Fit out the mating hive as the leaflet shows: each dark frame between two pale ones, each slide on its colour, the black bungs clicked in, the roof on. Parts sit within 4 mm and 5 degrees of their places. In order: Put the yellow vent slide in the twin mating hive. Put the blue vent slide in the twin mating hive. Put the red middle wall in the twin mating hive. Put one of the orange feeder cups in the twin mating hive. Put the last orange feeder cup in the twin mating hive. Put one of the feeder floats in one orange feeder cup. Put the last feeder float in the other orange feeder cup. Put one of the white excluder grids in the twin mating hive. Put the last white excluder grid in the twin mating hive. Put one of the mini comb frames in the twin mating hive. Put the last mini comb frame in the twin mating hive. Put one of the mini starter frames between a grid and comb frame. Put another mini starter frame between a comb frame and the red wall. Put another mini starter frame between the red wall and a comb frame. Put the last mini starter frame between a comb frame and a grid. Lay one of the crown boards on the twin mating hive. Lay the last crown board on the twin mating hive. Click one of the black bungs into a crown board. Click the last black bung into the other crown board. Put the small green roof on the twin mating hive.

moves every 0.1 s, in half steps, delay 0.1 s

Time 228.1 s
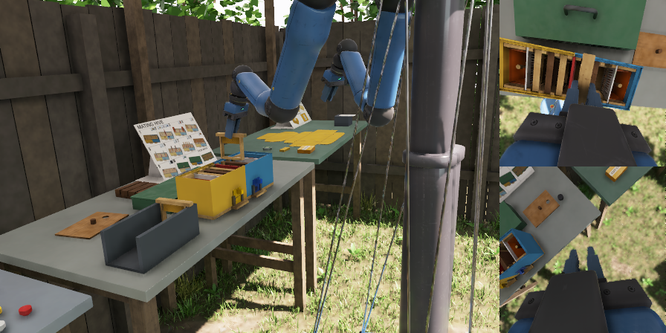C514 R575543678472585545585500552019e606548595 L476568624473595515550500586019e521533543

hold
hold
hold
hold
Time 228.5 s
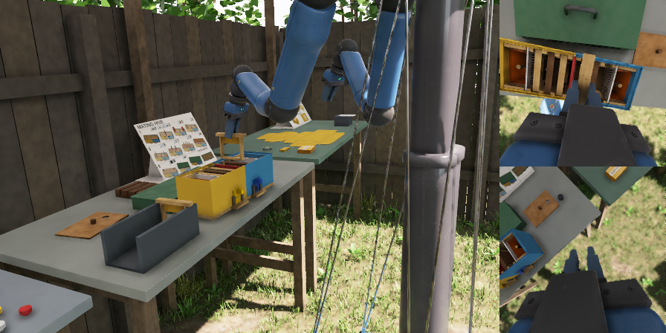C514 R575543678472585545585500552019e606548595 L476568624473595515551500586019e521533543

hold
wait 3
L500512500500502500500
L498526501
L498542501
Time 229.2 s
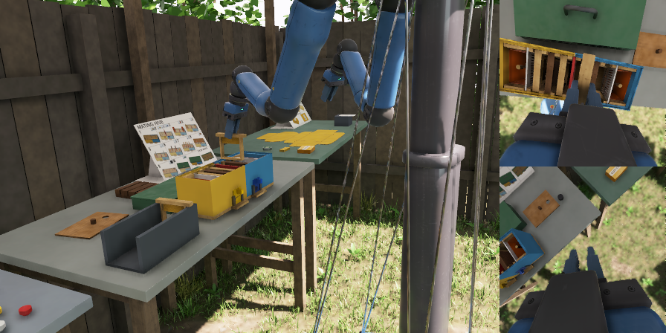C514 R575543678472585545585500552019e606548595 L476569624473595515551501586019e521533543

L500554500
L502562499502500499500
L504562499500500497500
L503556497498500494500
